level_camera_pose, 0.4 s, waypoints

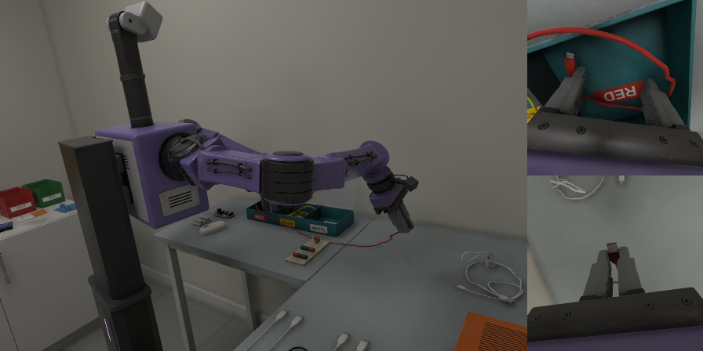R 325 423 889, 41 91 0, -66 29 -69, 14. L -37 557 1435, 0 100 0, -41 0 91, 73. Base. Camera 573, -3 26 96, 99 12 0
R581606472541591500434529431014 L491639609500600500459500591073 B500500500

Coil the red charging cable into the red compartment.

R581606472541591500434529431000 L490638609500600500439500579034
